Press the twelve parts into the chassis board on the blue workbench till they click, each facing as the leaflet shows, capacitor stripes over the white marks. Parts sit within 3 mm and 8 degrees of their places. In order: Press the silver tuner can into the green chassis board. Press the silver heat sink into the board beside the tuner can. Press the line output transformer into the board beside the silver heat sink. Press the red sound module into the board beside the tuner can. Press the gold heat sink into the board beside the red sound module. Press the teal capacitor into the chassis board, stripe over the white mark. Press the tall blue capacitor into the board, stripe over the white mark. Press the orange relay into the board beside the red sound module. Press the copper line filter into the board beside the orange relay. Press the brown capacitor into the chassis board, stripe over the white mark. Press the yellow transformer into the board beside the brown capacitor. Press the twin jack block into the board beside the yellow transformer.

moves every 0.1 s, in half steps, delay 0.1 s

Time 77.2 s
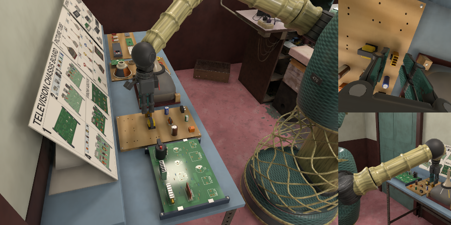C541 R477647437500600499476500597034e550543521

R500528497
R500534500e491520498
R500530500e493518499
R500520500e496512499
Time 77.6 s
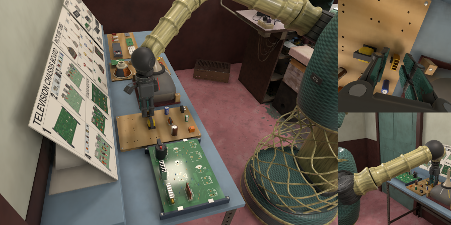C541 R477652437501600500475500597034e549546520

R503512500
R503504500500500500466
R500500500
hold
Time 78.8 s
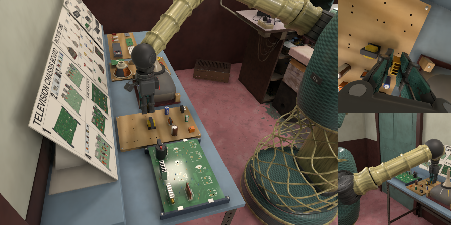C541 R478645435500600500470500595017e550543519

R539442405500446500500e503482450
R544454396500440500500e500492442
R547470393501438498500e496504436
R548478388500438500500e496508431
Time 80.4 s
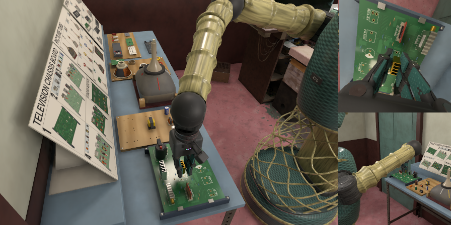C541 R510644358500600501403500476017e551556466

R500510500
hold
R502500501
hold
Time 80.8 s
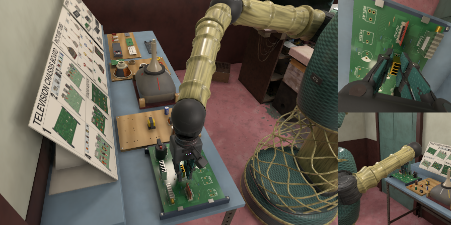C541 R510647358499600501403500476017e551558466

hold
R500500500
hold
R500504500
R498506499
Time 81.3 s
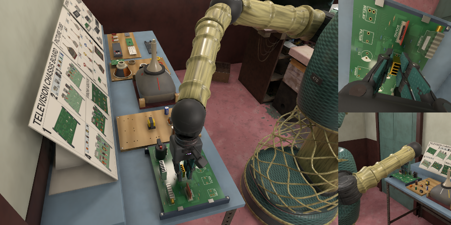C541 R510648358499600501403500476017e551558466

R498508499
R500510500
R502512501
R501512498
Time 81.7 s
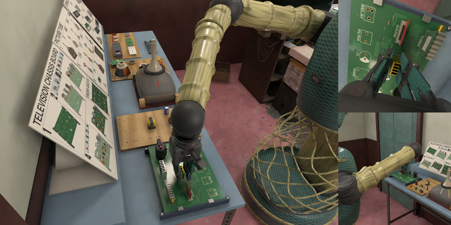C541 R510649358499600501403500476017e550559466

R500516500
R500518500
R500524500
R500526500501500498500
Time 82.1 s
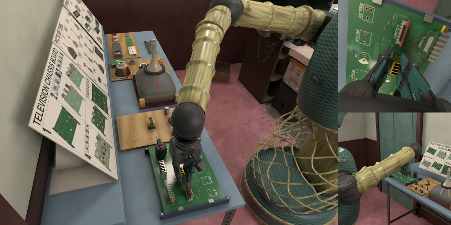C541 R510651358499600501403499476017e550560465

hold
hold
R500514500
R500504500
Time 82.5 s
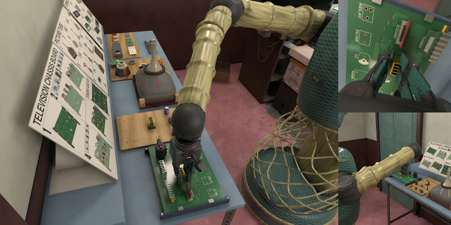C541 R510651358499600501403499476017e551560465

R500498500
R500496500
Re496508505
R500494500
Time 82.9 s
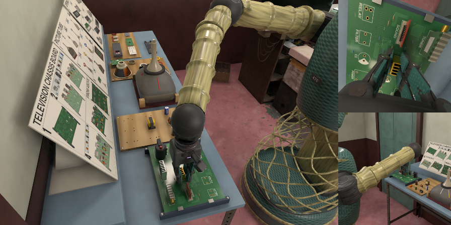C541 R510651358499600501403500476017e551559465

hold
hold
R500506500
R500516500
R500522500
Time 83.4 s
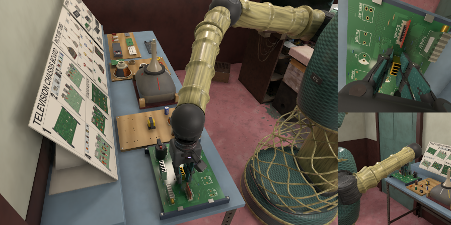C541 R510651358499600501403500476017e550560465

R500524500
R500516500
R500508500498500499512
R500506500
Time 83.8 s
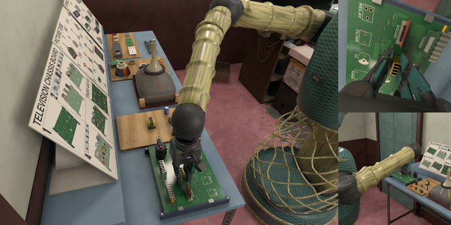C541 R510651358499600501403499476017e550560465

R500504500
hold
R500496500
R500488500
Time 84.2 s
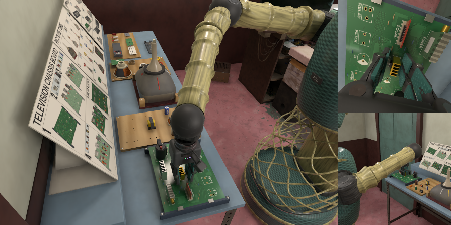C541 R510652358500600500403500476030e550561466

R500474500
R502456501
R502446507e502474510
R502446528e498468533
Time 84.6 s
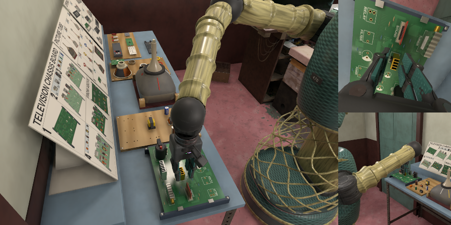C541 R510645358500600500403500476030e551557466

R506454555e495462559
R509462584e491460584
R513472605501500498500e493460604
R513482617e495464614
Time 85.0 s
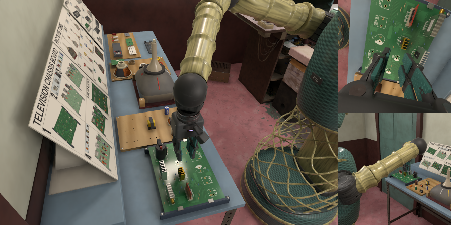C541 R512636372499600500403499476030e550549479

R515492621e498472616
R515498621e502478615
R515506621e506484613
R514512620e510490611
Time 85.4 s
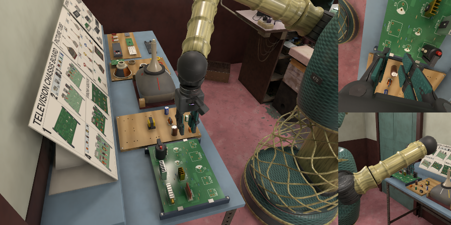C541 R515634398499600500403499476030e549542504

R512520618e513498605
R513528608e513504595
R512536594e511512583
R508542570
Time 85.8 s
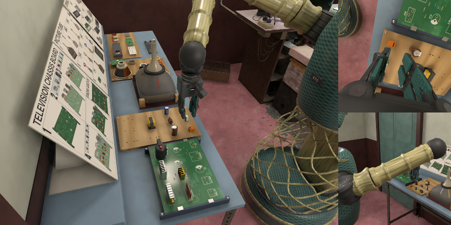C541 R518639422500600500403500476030e552541527

R505544546
R502534523
R502522507
R502510501
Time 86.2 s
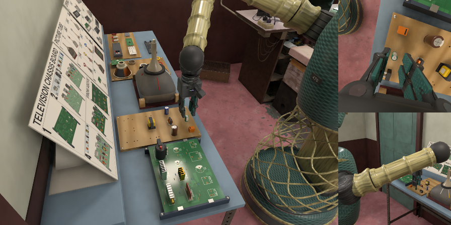C541 R519647431500600501403500476030e553544536

R500504500
hold
hold
R501500498
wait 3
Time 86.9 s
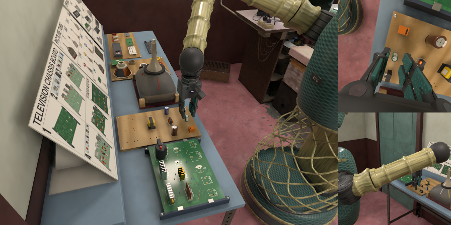C541 R519648431500600501403500476030e553544536

R500506500499502502500
R501514498497502500500
R500524500e493520502
R500530500e491524498
R500528500
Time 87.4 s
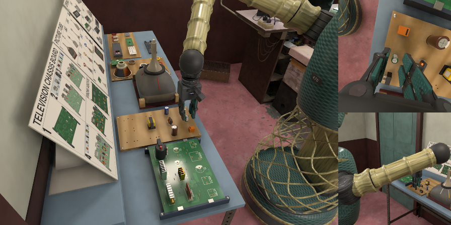C541 R519651431500600500403500477030e552546536

R501520498
hold
R500502500500500500470
R500500500
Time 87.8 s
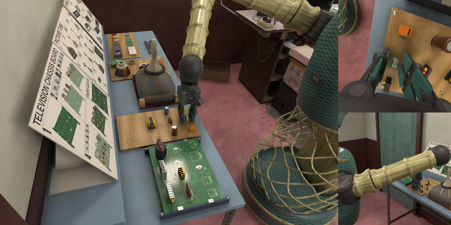C541 R519656431500600500403500477030e551549535

hold
hold
R500498500
R500486500
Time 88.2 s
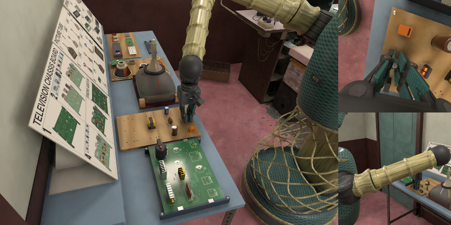C541 R519656431500600500403500477011e551549535

R500472500500502500500
R501454496500506500500
R499444489500514500500e510472498
R495440475502536501500e507470482
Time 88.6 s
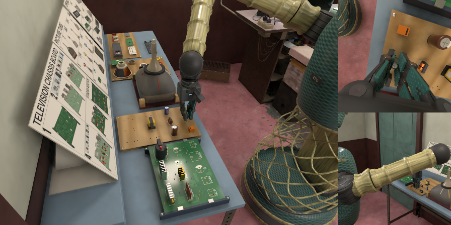C541 R519650431500600499402500479011e552545536

R494448464501556498500
R492458454501568498500
R490466450500574500500e503466444
R490472450502576501500e503470444
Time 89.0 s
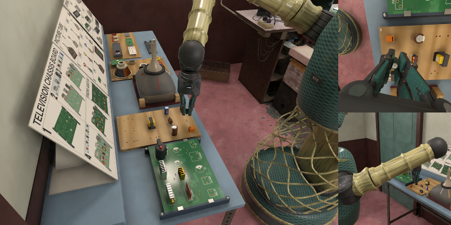C541 R517639424500600500401500516011e554538529

R490478450500576500500e504472443
R490482450499578502500e505472441
R490484450499578502500e508472441
R490486450499576502500e508474438
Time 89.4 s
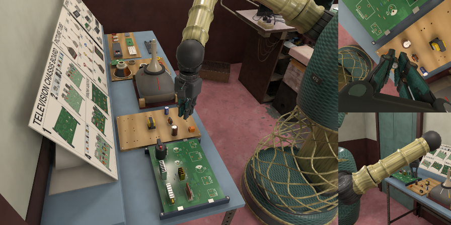C541 R515633413500600500427500568011e555531517

R490490450500576500500e509476437
R490490450500578500500e510478433
R490492450499578502500e513480435
R490494450500576503500e513482435
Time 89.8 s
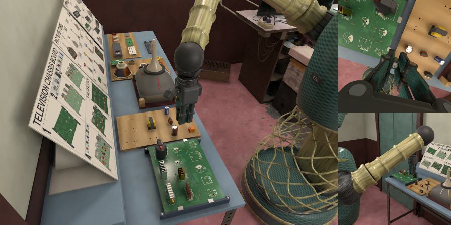C541 R513631402500600500476500597011e557526503

R490496450500576500500e515484434
R490496450499576502500e516484432
R490498450499578502500e517488433
R490500450499578502500e519490432
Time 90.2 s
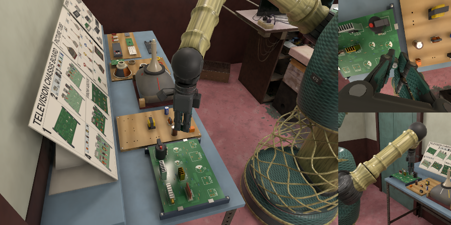C541 R511630391499600500533500594011e560523488

R489504451499576502500e519494432
R491506453499574502500e519496432
R492506454499570502500e518500436
R494510461500560500500e514506444
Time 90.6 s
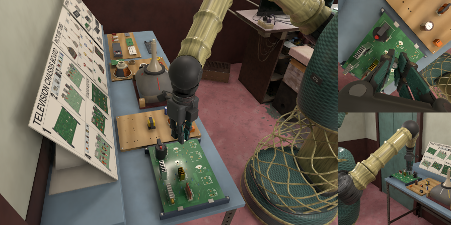C541 R508631380499600500580501560011e564521473

R495518469500550500500e511510454
R496532480499532502500e503514469
R498544490499516502500e495520478
R500556497e490526484
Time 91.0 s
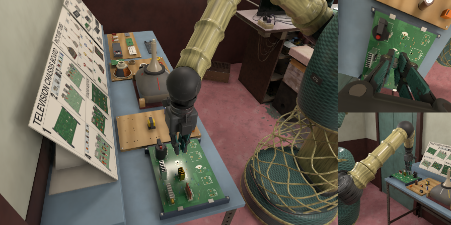C541 R507635373499600500596501527011e566524463

R500560500500502500500e488530487
R500546500e489524491
R500526500
R503512500
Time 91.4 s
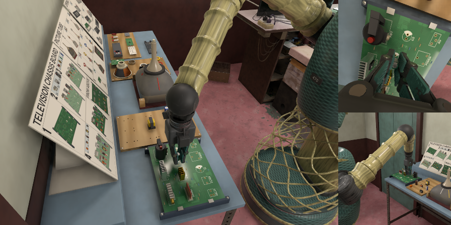C541 R507646372499600500597501524011e564529460

hold
R500500500
hold
hold
R500502500
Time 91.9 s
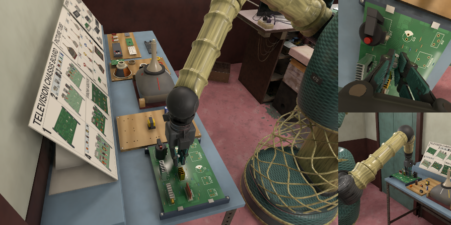C541 R507648372499600500597501524011e564530460

R500504500498502499500
R501506498
R500508500
R500510500
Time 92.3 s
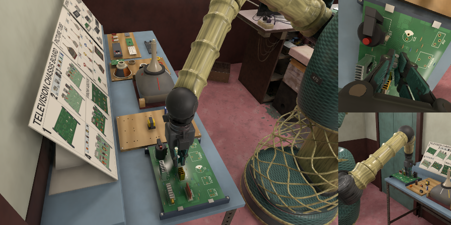C541 R507649372499600499597501524011e563531460

R500514500
R500518500
R500522500
R500522500
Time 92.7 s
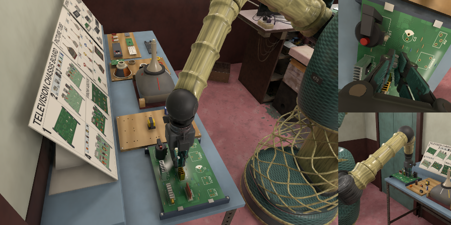C541 R507650372499600499597501523011e563531459

R500520500
R500518500
hold
R500510500
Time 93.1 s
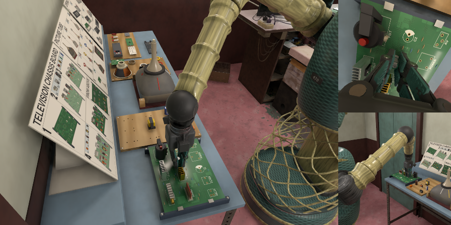C541 R507651372499600499597501523011e563532459

R500504500
R500500500
R500496500
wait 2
R500504500
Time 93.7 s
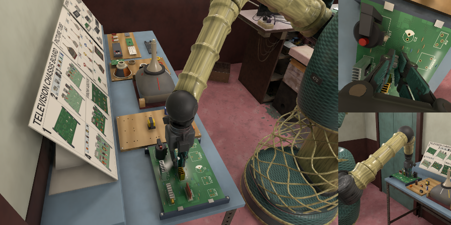C541 R507651372499600500597501524011e563532459

R500510500e495508503
hold
R500508500500500500512
hold
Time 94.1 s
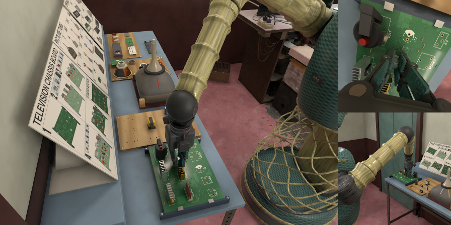C541 R507651372499600499597501523011e563532459

hold
hold
hold
R500504500
R500496500
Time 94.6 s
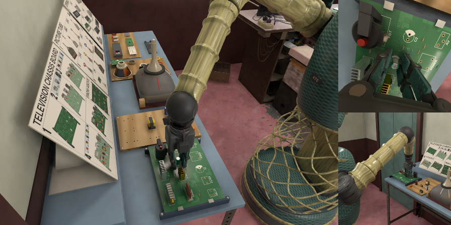C541 R507652372499600500597501523023e563532459

R500486500
R500474500
R500452500
R502432501e513466516
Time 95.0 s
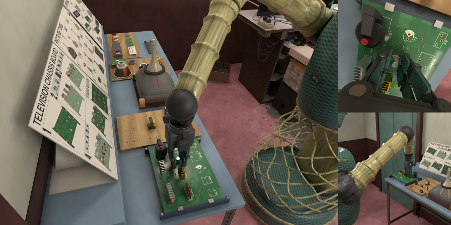C541 R507650372499600499597501523023e563531459

R502428501e513466519
R499436507500500500510e511468518
R495448530e508466533
R490456558e506464552
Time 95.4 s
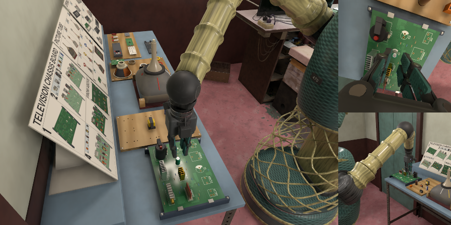C541 R507635373499600499597501523024e566523463

R487466586e501464572
R486476606e500464584
R485488616e497470590
R482498616e498476588
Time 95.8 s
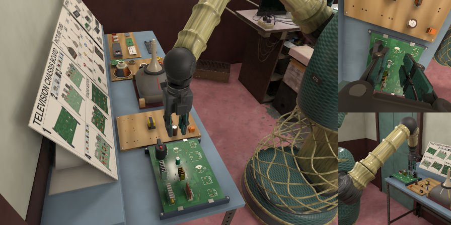C541 R505628390499600499597502523033e567515478

R484506615e498484585
R485512616501498498500e500490584
R485520613e498496580
R485530610e496502575
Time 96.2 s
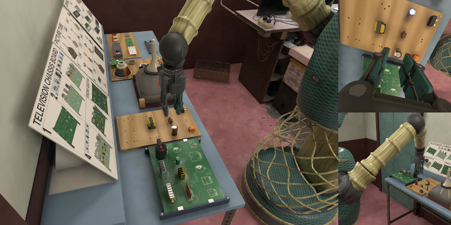C541 R501629416499600499597501524033e567511497

R485542598e494510563
R488548582e491516550
R494550556e488518529
R496548533e487518512
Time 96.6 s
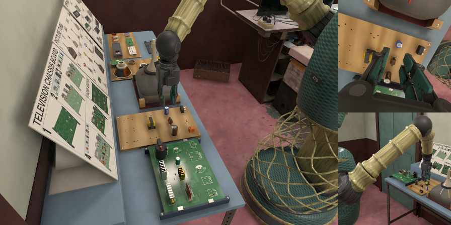C541 R498637437499600499597501524033e565513512

R498536514e490516502
R499522504e494510498
R502510501e498504496
Re500500497
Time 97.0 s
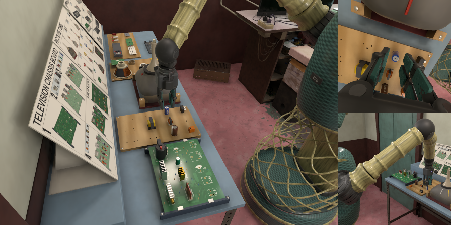C541 R497645442499600499597501524033e563516513

R500500500
hold
hold
R501500498
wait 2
